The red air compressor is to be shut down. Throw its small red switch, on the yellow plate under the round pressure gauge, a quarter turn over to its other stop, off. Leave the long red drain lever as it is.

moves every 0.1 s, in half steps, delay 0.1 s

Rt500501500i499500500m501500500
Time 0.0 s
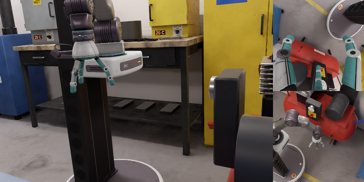C514 R463536439500600499548501588119t500431623i559534623m441534623e467441482

R510504501497502500500t500512500i490494500m510494500
R525512503492506500500
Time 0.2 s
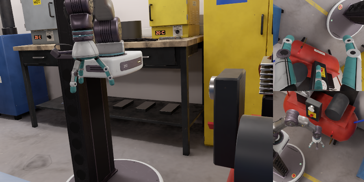C514 R464536439500600499548501588118t500435624i557533624m443533624e468441482

R547524504483512500500t500511499i491495499m509495499
R564534505476518498500t500507499i491495499m509495499
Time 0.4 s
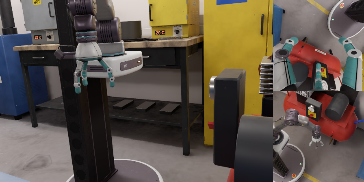C514 R468538440500600493552506586100t500443623i549528623m451528623e470440483

R575540505472520494500t500506500i490494500m510494500
R582544506470522490500t500505500i489494500m511494500
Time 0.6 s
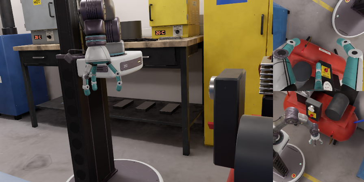C514 R475543440501599484558513581090t500447623i544525623m456525623e474441483

R586546507472522486500t500505500i489494500m511494500
R586546507470520481500t500506500i490494500m510494500
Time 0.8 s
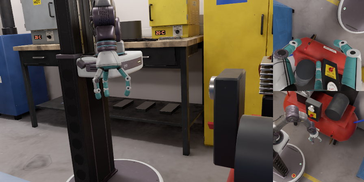C514 R484547440504596474564518574078t500450623i538522623m462522623e478442481

R585546509472520477500t500508500i490494500m510494500
R583544510475520474500t500509500i496498500m504498500
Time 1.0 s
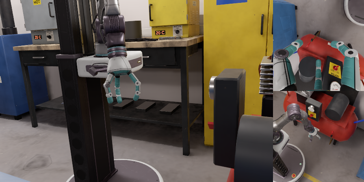C514 R492552440508593464571520568067t500454623i532518623m468518623e483445478

R579540512477518472500t500509500i496497500m504497500
R575538513479516470500t500511500
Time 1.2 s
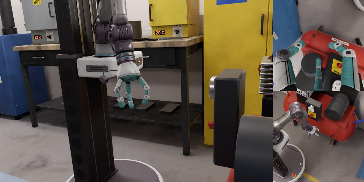C514 R500556441514589456577518561059t500460623i530517623m470517623e488449475

R572538516482516467500t500503500i493496499m507496499
R571536517482516465500t500512497i482489494m518489494
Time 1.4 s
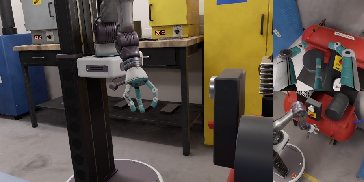C514 R507560442521583449582513556052t500465623i528516623m472516623e494455472

R566534519485514465500t500504499i495497499m505497499
R562532520486512463500t500513497i490494496m510494496
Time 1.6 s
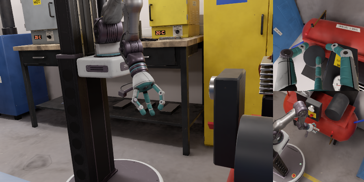C514 R514563444528577443586506551034t500471622i518510620m482510620e500462470

R559532523487510462500t500498502i510506503m490505503
R556532523492510460500
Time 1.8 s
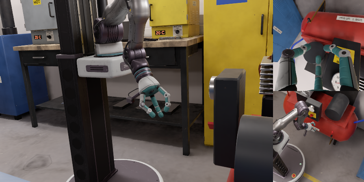C514 R520566446536571439588496548031t500475621i518510620m482510620e506471468

R554530523493508459500t500494502
R552528524495506460500
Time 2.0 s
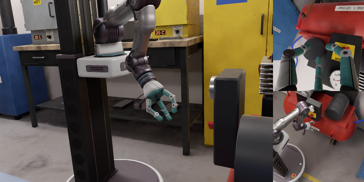C514 R525569448543564436588485545047t500470623i526515623m474515623e511479468

R549526524495504460500i501501500
R548524523497504460500
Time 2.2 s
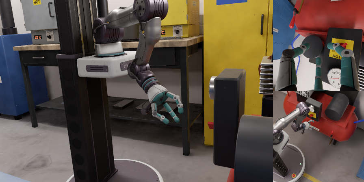C514 R531572450550556434586474544049t500469623i527516623m473516623e516488469

R547524524499502459500
R547524527502502459500
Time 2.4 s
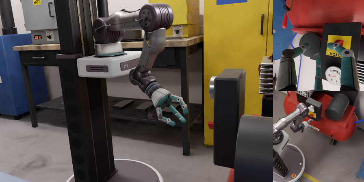C514 R536574452557548433582462543049t500469623i527516623m473516623e520496471

R541522527503500460500
R538520524502498465500
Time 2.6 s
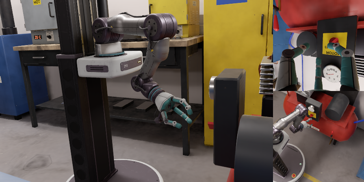C514 R540576455563540434576450542049t500469623i527516623m473516623e522503473

R531518520502498470500
R525514517503498475500
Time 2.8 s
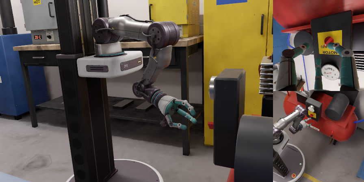C514 R544578457567533434570442542049t500469623i527516623m473516623e524509476

R518510513504498482500
R513506507503498489500
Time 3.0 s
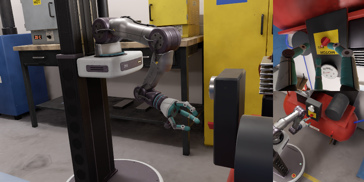C514 R546579458570529435565437542049t500469623i527516623m473516623e525512477

R507502504501498493500
hold
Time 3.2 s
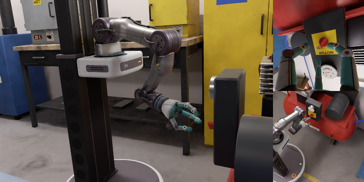C514 R547579459571528435563435542049t500469623i527516623m473516623e525513478

hold
R501500499t500501500i499499500m501499500
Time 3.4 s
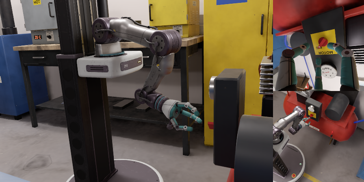C514 R547579459571528436563435542049t500469623i527516623m473516623e526513478

R513502493497498494500t500505500i496498500m505497500
R526502489494498489500
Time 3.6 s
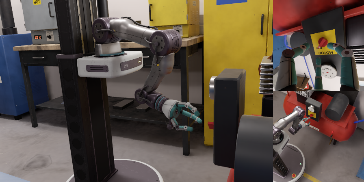C514 R548579459572526436562434542047t500470623i526515623m474515623e526513479

R535502485490498484500t500505500i496498500m505497500
R538502482489496483500t500505500i496498500m505497500
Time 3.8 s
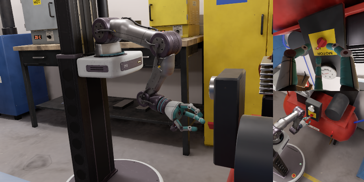C514 R552580457574520436558432545040t500474623i524514623m477513623e526515479

R537504483490498484500t500505500i496498500m505497500
R530502487493498487500t500505500i496498500m505497500
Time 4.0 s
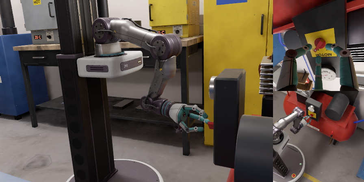C514 R556580455575514436554431548034t500477623i522512623m480512623e526518480

R520502492497498492500t500505500i496498500m505497500
R511500494499498496500t500505500i496498500m505497500
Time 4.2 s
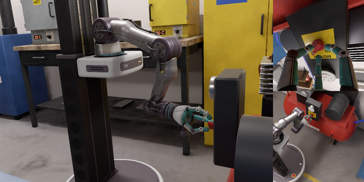C514 R558580454576510436551430550029t500480623i519511623m483510623e526519481

R504500499500500497500t500505500i496498500m505497500
Rt500505500i496498500m505497500
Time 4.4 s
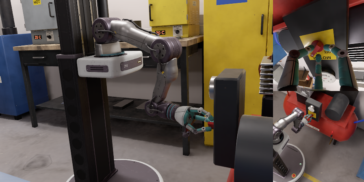C514 R559580454576509436550429550023t500482624i517510623m485508623e526520481

Rt500500499i496498500m505497500
Rt500500499i496498500m505497500
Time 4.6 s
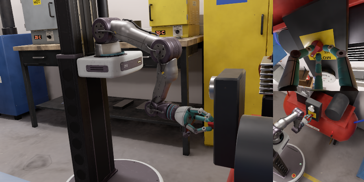C514 R559580454576509436550429550019t500482624i515509623m488507624e526520481

Ri496497500m505497500
Ri496497500m505497500
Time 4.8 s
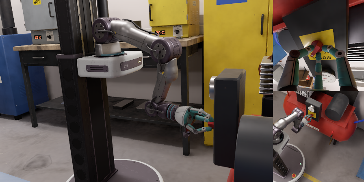C514 R559580454576509436550429550016t500481623i513508623m491505624e526520481

Ri496497500m505497500
Ri495497500m505497499
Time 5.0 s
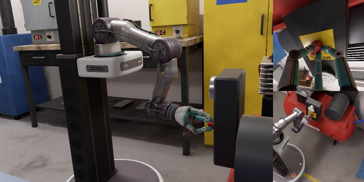C514 R559580454576509436550429550013t500481623i511506623m494504624e526520481

Ri495497500
Ri495497500
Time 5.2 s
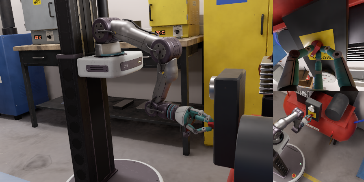C514 R559580454576509436550429550009t500481623i508505624m496502623e526520481

R499498499497500503500i495497500m501500500
R500500500486498511500t500503499i496498498m504498498
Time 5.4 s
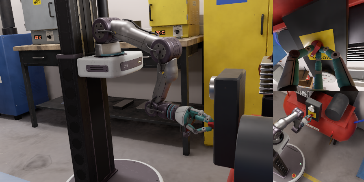C514 R559580454576509436551430550008t500481623i507504624m496503624e526520481

R500500500470496524500t500509497i490494493m511494493
R499502501453494538500t500514494i484491487m518490487
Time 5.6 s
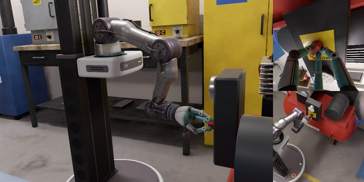C514 R559580454576509436555439557006t500482623i506503624m496502623e526520481

R499502501442492549500t500515493i482490486m519489485
R499504501436492555500t500515493
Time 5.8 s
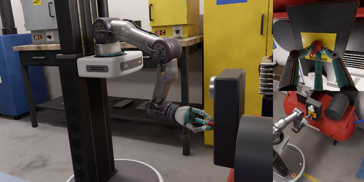C514 R560581454577509436562462569004t500483623i505503623m498501623e526520482

R499502501433492555500
R497502500433492555500
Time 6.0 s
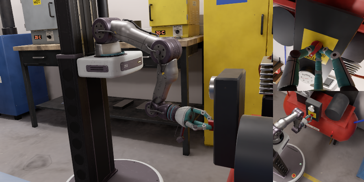C514 R560581454577509436564491576004t500483623i505503623m498501623e526521482

R497502500433492555500
R497502500433492555500
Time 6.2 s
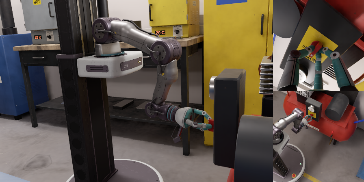C514 R559582454577509436561521576004t500483623i505503623m498501623e526521482

R497500500435492553500
R497500500440494551500
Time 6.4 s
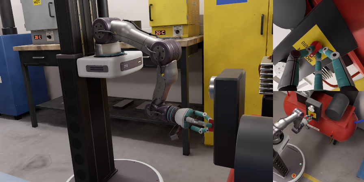C514 R559582454577509436552549570004t500483623i505503623m498501623e526522482

R497500500447494544500
R497498500457496534500
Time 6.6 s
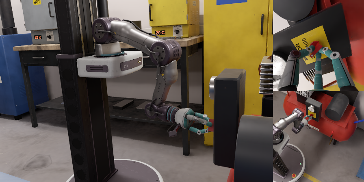C514 R559582454576509436541569560003t500484623i505503623m498501623e526522482

R497498500470496524500
R499498501484498513500
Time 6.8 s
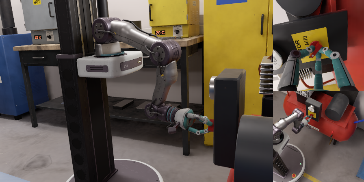C514 R559582454576509436534579551003t500484623i505503623m498501623e525522482

hold
hold
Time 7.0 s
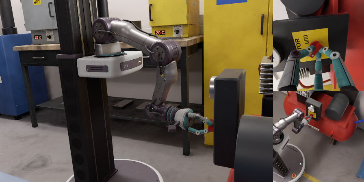C514 R559582454576509436532581550003t500484623i505503623m498501623e525522482

R497496503500500500500t500511495i486492490m514492490
R496496504501500501500t500504498i495497497m505497497
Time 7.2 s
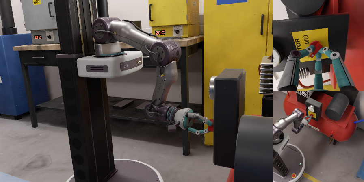C514 R559582454576509436532581550003t500484623i505503623m498501623e525522482

R491496506t500499500i501501500m499501500
R490496507503500503500t500497500i503502500m497502500
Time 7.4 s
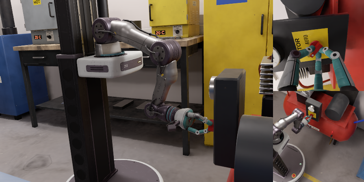C514 R558582454576510436531581550006t500483623i507504623m497502623e526521482

R483498508504502504500t500495500i504502500m496502500
R479498510506502506500t500483500i516510500m480511500
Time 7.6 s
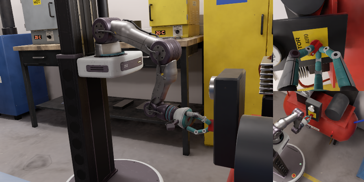C514 R557582455576512436530581551010t500481623i508505623m495503623e526521481

R463498517510502510500t500483500i518511500m479512500
R450496524515504516500t500491500
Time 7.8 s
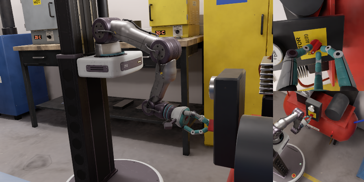C514 R554582457575517436528580553034t500469623i518510623m483510623e526519481

R443496528518504518500t500501500m490506500
R440496528518506518500t500503500
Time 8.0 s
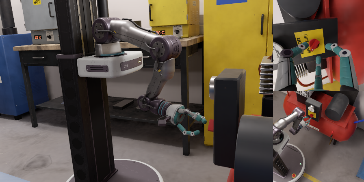C514 R548582460572526436523578558047t500467623i525515623m475514623e525517479

R445496527517506517500
R450496524515504516500
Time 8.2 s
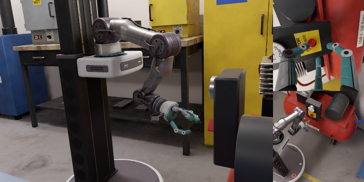C514 R542582463569534436519576562048t500469623i526515623m474515623e525515478

R463498517511504511500
R476500510507502507500
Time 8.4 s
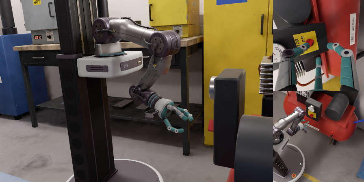C514 R538582465567540437517574565048t500469623i527515623m474515623e524513477

R487500504504502504500
hold
